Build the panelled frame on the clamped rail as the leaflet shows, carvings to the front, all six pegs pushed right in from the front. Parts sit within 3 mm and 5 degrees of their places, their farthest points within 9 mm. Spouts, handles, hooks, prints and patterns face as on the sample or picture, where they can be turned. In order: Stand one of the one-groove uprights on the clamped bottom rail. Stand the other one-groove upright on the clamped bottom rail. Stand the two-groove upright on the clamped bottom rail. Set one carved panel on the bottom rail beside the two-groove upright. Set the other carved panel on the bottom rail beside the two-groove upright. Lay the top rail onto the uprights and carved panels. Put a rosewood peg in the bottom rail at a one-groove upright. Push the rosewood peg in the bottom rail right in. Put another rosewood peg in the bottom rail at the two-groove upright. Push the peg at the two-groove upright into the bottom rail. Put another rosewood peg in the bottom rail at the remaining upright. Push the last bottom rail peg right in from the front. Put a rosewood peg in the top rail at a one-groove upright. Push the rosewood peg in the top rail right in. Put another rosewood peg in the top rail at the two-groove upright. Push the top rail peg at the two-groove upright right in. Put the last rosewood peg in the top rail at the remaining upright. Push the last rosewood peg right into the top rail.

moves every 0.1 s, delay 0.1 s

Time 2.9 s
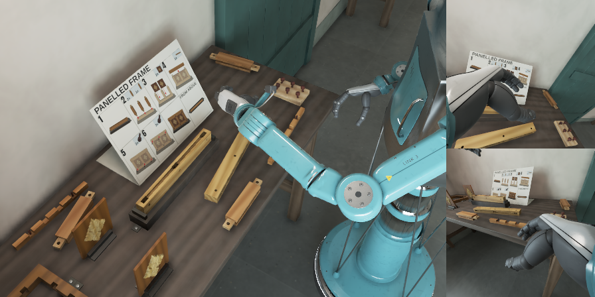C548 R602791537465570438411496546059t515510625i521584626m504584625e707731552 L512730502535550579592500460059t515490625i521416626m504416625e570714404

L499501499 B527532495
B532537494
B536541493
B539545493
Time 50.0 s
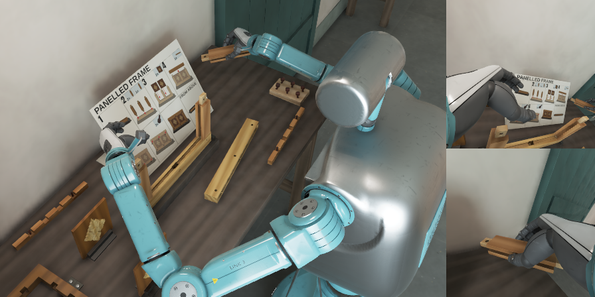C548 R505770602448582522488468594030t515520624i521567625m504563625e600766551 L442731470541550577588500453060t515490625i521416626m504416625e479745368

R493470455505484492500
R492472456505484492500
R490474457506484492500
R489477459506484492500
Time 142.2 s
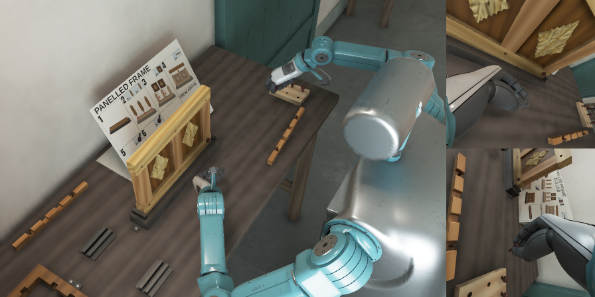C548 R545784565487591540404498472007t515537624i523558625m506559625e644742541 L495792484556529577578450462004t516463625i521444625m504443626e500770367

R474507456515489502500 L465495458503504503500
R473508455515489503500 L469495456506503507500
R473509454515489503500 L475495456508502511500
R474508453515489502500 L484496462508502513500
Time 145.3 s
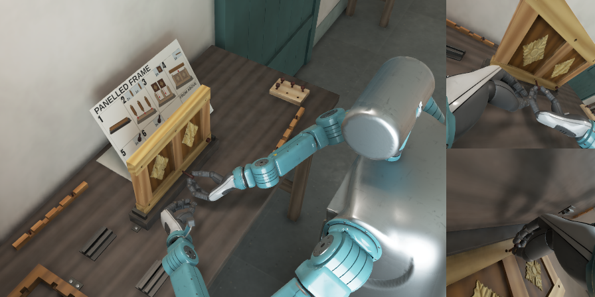C548 R478793480417500555456560433006t515537624i524557625m506559625e585773511 L476788453552531580585480452004t516463625i521444625m504444626e501759337

hold
R500499499
hold
R500500500500499500500
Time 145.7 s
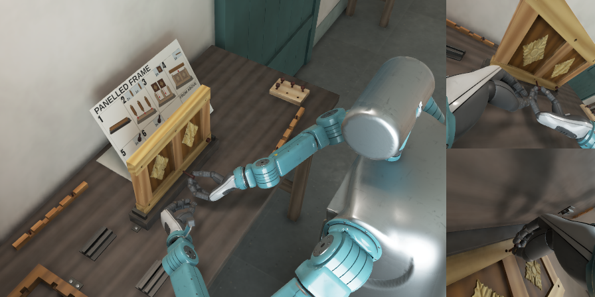C548 R479793480417500555456560433006t515537624i524557625m506559625e585773512 L476788453552531580585480452004t516463625i521444625m504444626e501759337

R499500501500498499500
R499500503499497498500
R498500503498497498500
R498500503498496497500
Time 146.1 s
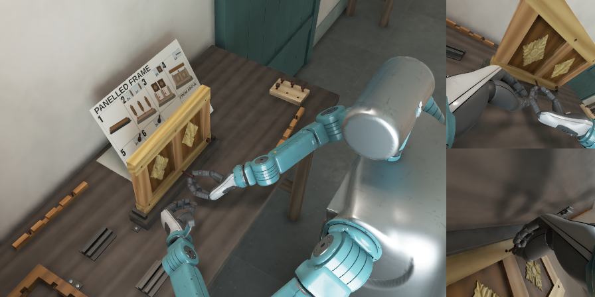C548 R478793481415502552459560431006t515537624i524557625m506559625e585772513 L476788453552531580585480452004t516463625i521444625m504444626e501759337

R498500503499496497500t502513495m500492496
R497500504499497498500
R496500504
R496500504
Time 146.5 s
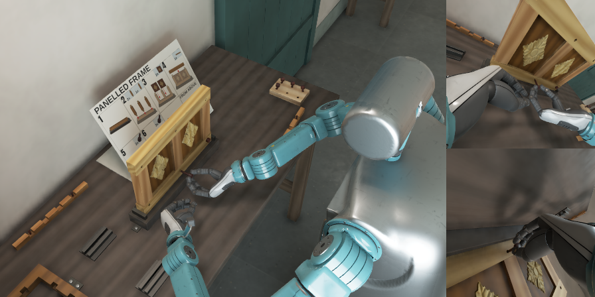C548 R477793482413506548464560428006t515537623i524557625m507559624e584769516 L476788453552531580585480452004t516463625i521444625m504444626e501759337

R496500503
hold
R498500501
R498500502
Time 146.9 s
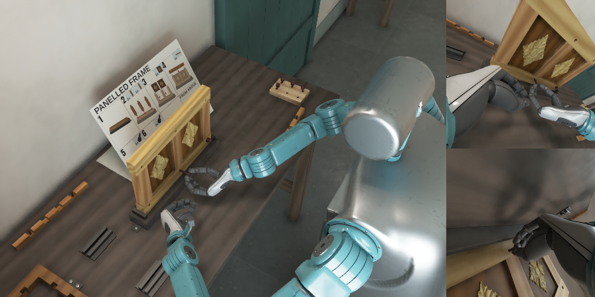C548 R476793483413506548464560428006t515537623i524557625m507559624e584768516 L476788453552531580585480452004t516463625i521444625m504444626e501759337

hold
hold
Rt501507498i499497499m499496499
R499500500t500500501i500499500m500499500
Rt500499500i500501500m500501500
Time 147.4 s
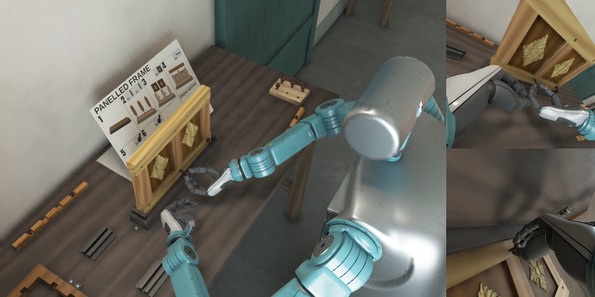C548 R476793483413506548464560428006t515537623i524557625m507559624e584768516 L476788453552531580585480452004t516463625i521444625m504444626e501759337

R500499500t500499500i500502500m501502500
R500499500t500499499i500503500m500503500
Rt500498500i500503500m500503500
Rt500494500i500507500m500506500
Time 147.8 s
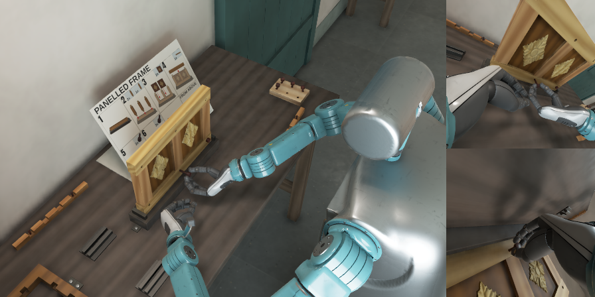C548 R476793483413506548464560428011t515534624i524559625m507561625e584768516 L476788453552531580585480452004t516463625i521444625m504444626e501759337

Rm500504500
Rt500495500
hold
R501500499
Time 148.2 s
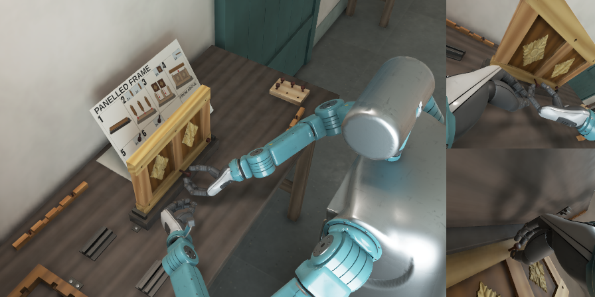C548 R476793483413506548464560428023t515528624i524566625m507566625e584768516 L476788453552531580585480452004t516463625i521444625m504444626e501759337

R508500495
R516500490499500500500
R521500490495504499500
R521499493491508498500
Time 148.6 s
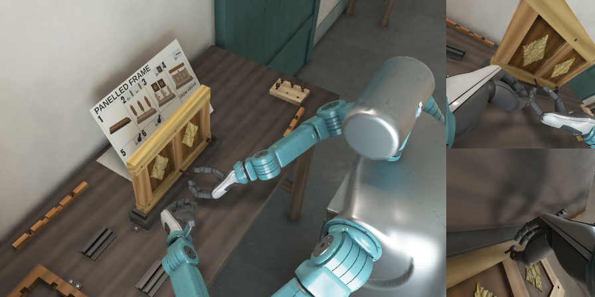C548 R480793480413507549464559427024t515528624i524566625m507566625e585769516 L476788453552531580585480452004t516463625i521444625m504444626e501759337

R522499500488510497500
R522498507487512497500e514507502
R521497515486512497500
R520497522486512497500 L501501501
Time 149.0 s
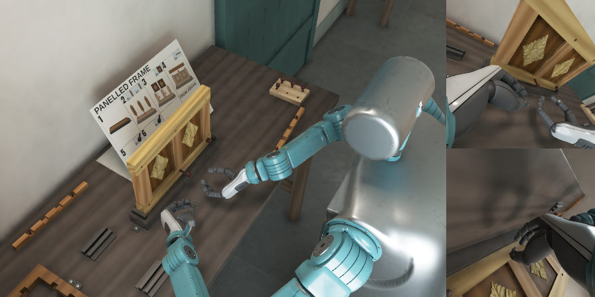C548 R490793481422520559455547424024t515528624i524566625m507566625e591773516 L476788453552531580585480452004t516463625i521444625m504444626e501759337

R520497528486512497500 L506503509500501500500
R519496532486512498500 L513506519500502500500
R519496537486512498500 L522509530500502500500
R518495540486512497500 L528510538499502500500
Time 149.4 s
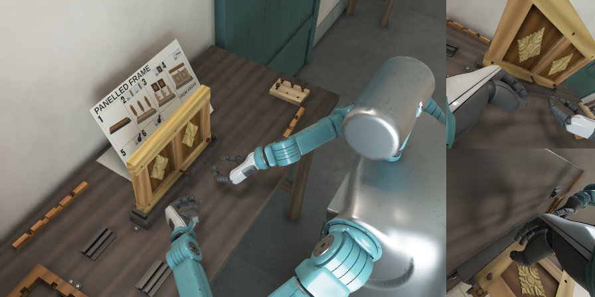C548 R499792494434536566443533425024t515528624i524566625m507566625e599773520 L480790458554531579584480450004t516463625i521444625m504444626e500761340

R519494543486512497500 L533509542499502500500
R519494545486512497500 L532507544
R519493546486511497500 L525504545500498500500
R519493547487511497500 L515501544500496500500
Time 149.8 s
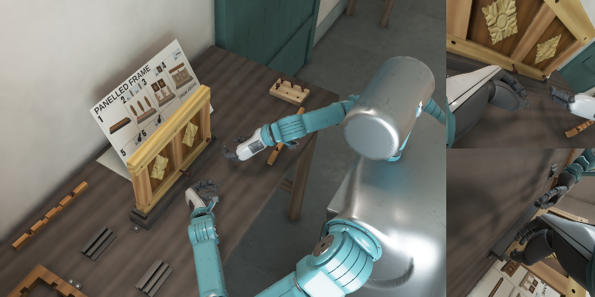C548 R508790512447552567431520430024t515528624i524566625m507566625e610769528 L493794476555531577583480448004t516463625i521444625m504444626e503771353

R520492548487512497500 L501499533
R520491549486512497500 L490498520500498501500
R520491549486512497500 L487498510
R520491549486512498500 L490499505500499500500
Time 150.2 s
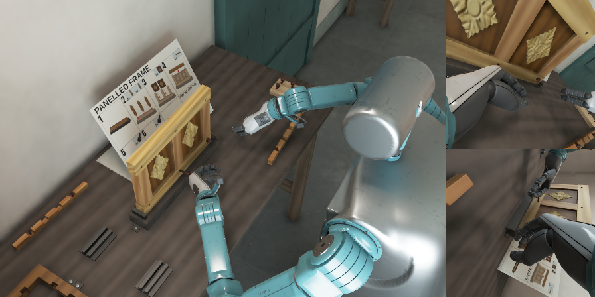C548 R517787532461567563421510440024t515528624i524566625m507566625e621760536 L493793488552532579585480452004t516463625i521444625m504444626e506777367

R521490548486512497500 L492500503
R522490548486512497500 L491499502
R521491547487511497500 L490499503m500497501
R521491546487511497500 L490499503m500496501
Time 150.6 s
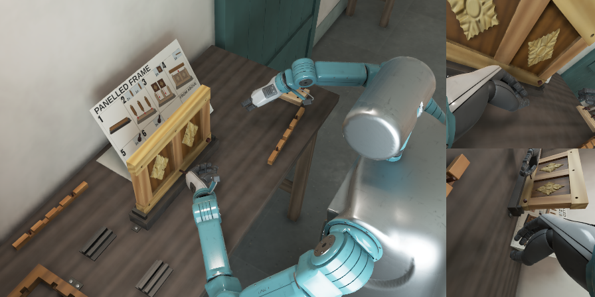C548 R527783552474581553412502453024t515528624i524566625m507566625e630751540 L491793490551531580586479453003t516463625i521444625m504447625e506777369

R521492545486512497500 L490498504m500495501
R522493543486512497500 L491498503
R521494541486512497500 L493499502m500495501
R519496539486512497500 Lm500495501
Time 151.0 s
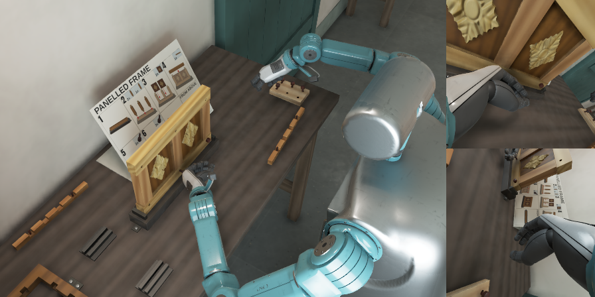C548 R537780570485591539405497469024t515528624i524566625m507566625e635744542 L488793491551531580586480453003t516463625i521444625m504445625e505775371

R517499536486512497500 Lm500495501
R516502533486511497500
R514506529486512497500
R512510524487512496500
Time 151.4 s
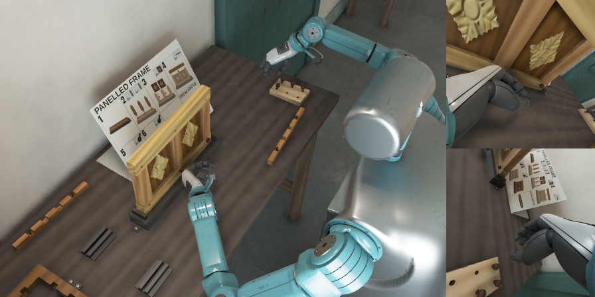C548 R546780584493598521401496486024t515528624i524566625m507566625e632742543 L488793491551531580586480453004t516463625i521444625m504444625e504775371

R508514518488511497500 Lm500496501
R506517513489510497500
R503518507491507498500 Lm500496502
R501517503495504498500
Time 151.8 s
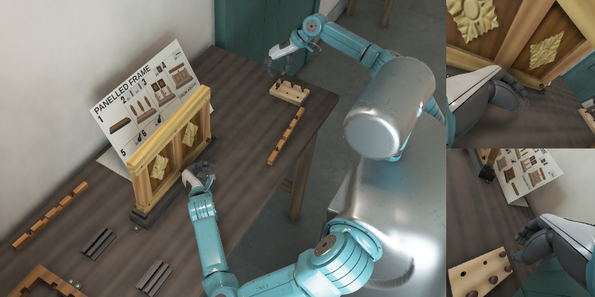C548 R550786590499600503400499502024t515528624i524566625m507566625e627743543 L488793491551531580586480453004t516463625i521444625m504443625e504775371

R499510501498502499500 Lm500497501
R499504501
Lm500499500
hold
hold
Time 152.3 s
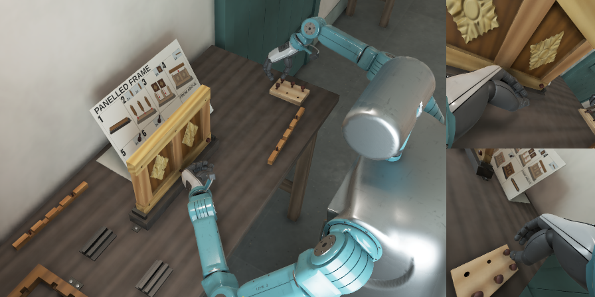C548 R550790591500600500400500505024t515528624i524566625m507566625e624745543 L488793491551531580586480453005t516463625i521444625m504442626e504775371

hold
R503506499500501500500 L497499500m500499500
R505512498 L496499501
R505516498 L495499502
R502517500t500502500i500498500m499498500 L494499502
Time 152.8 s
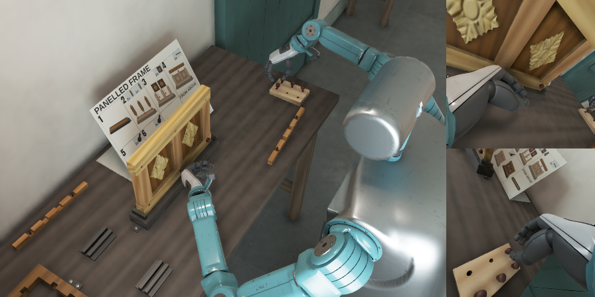C548 R551792590500600500400500506024t515528624i524566625m507566625e626746543 L488793491551531580586480453004t516463625i521444625m504444625e504775371

R500517500t500504500i500496500m499496500 L493499502e492492502
R499513500 L493499502
R499508500t500503500i499496500m500496500 L493498502
Rt500503500i500496500m500496500 L494498502
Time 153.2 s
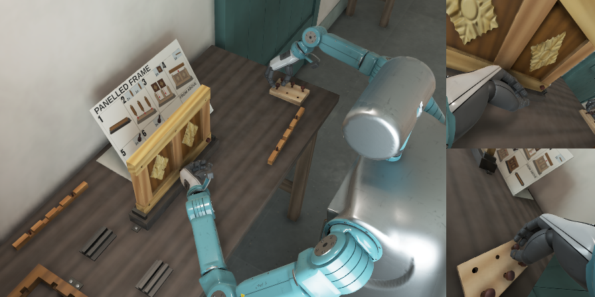C548 R551799590500600500400500506017t515531624i524563625m506563625e626748542 L487793492551531580586480453004t516463625i521444625m504445625e503774372

L494498502
Rt500503500i500498500 L494499501m499496501
Ri499498500
Rt501508497i499496498m500496498
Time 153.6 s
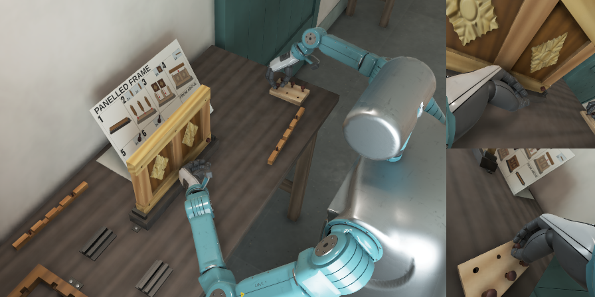C548 R551799590500600500400500506011t515533624i524559625m506560625e626748542 L486793493551531580586480453003t516463625i521444625m504446624e503773373

Rt501509497 L495499501m500493502
Ri499496499m500495499
Lm500492502
Ri499495499m500495498
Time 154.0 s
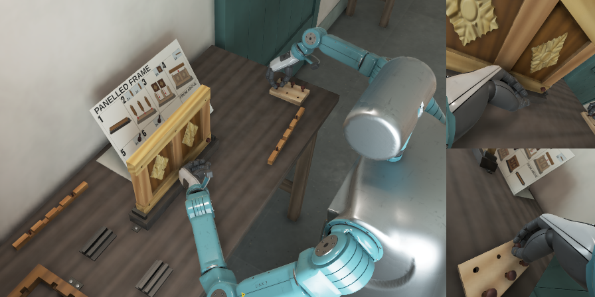C548 R551799590500600500400500506008t516536623i524558625m506559625e626748542 L486793493550531581587480454003t516463625i521444625m504446624e503774373

R498501501t500507498i499496499 Lm500491503
Rt500506499i500497499m500496498
R498502501t500505499m500497499 Lm500490503
Ri500498499
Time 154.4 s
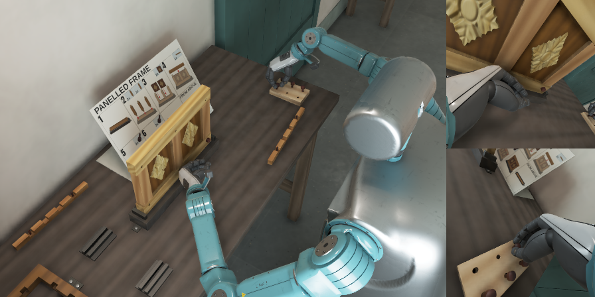C548 R551799590500600500400500506008t516535624i523558625m506558625e625748542 L486793493550531581587480455003t516463625i521444625m504445625e503774373

Rt500504499m500498499
Rt500503499i499499500
R498496501t500506498i499498499m500496498e503495501 L499499498m500491501
R498486501t500509497i499496499m500495498 L506499494
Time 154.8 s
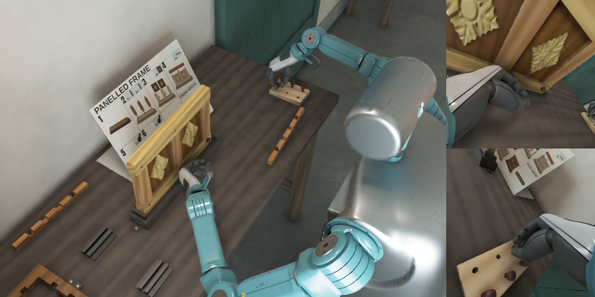C548 R551799590500600500400500506008t515535624i524558625m506559625e625748542 L486793493550531581587480455004t516463625i521444625m504444626e503774373

R499477499501499501500t500510497i499495499m500494498 L509498486
R498470494503497501500 L507495477m500499500
R495472485506494502500 L496492469m500506499
R487478472510491503500 L483490462m500507499
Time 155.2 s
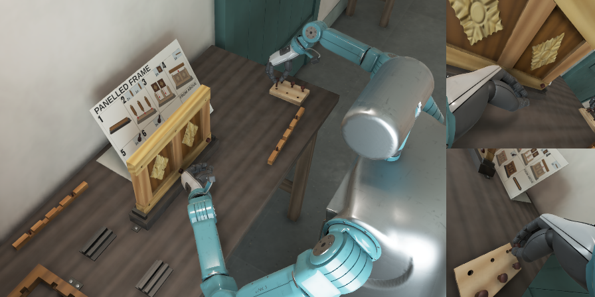C548 R550791589499600502400499504007t515536623i524557625m507558625e628745543 L488793488551532580586480453008t516463625i521444625m504436627e504775367

R481488460513489504500 L476490457500500500500m500506499
R478496453514488505500 L474491454501499500500e489473460
R476503450514488505500 L475494454501498500500e493473461
R475508449515489504500m499494497 L476498453501498500500
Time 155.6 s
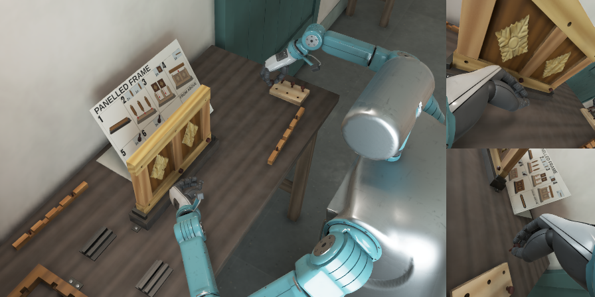C548 R543785575493598519401495488007t515536624i524557625m507558625e635744542 L479789470551531580586480453004t516463625i521444625m504443625e499766351

R474510449515489504500 L478501452502498500500
R474511449515489504500 L479503451
R474511450515490504500 L481505451502499500500
R474512451516490504500 L481504451
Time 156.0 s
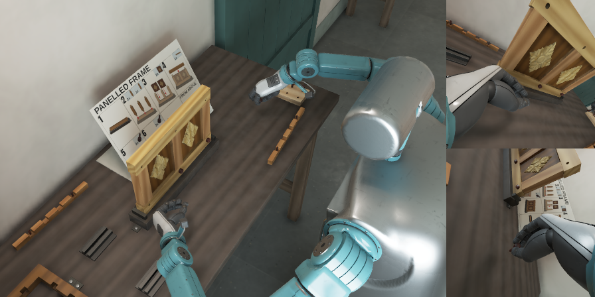C548 R532788554483591539404494471007t515536624i523557625m506558625e633749541 L469789450548530582588481456004t516463625i521444625m504444625e501760337

R475511452516490504500 L480502452500501500500
R475511452516490503500 L480499455499503499500
R475510452517490503500 L482497462498504499500
R475510452517490503500 L486496472498503500500
